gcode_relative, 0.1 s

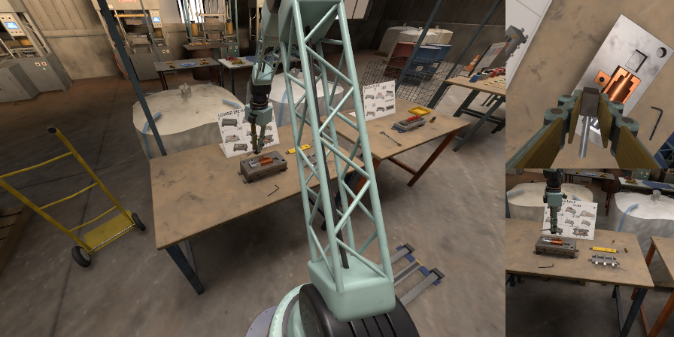R 824 -218 176, 1 1 -100, -91 -41 -2, 25. Base. Camera 56 174 775, 67 -32 -67, -43 -90 0

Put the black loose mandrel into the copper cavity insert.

G91 G1 X-9.0 Y-19.9 Z5.1 A0.1 B0.0 C-4.7 S11.0
